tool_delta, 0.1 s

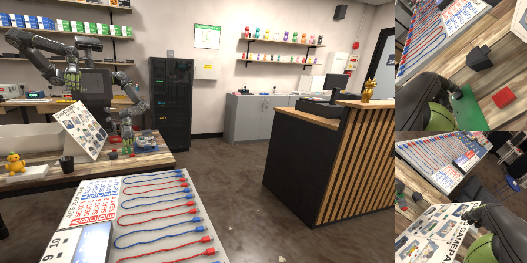R -710 137 1131, 0 100 0, 41 0 -91, 96, tips 15 -12 123, 21 106 124, 4 106 125, -13 107 122, -28 104 102. L -423 487 1051, 1 100 0, -36 0 93, 71, tips 15 13 123, 15 -102 125, 6 -44 74, -10 -41 66, -21 -39 60. Base. Camera 1244, 1 32 95, 100 -4 0

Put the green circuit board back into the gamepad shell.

R500500500 L500501504500500500497t500496502i500502501m500500500r500500500l500500500
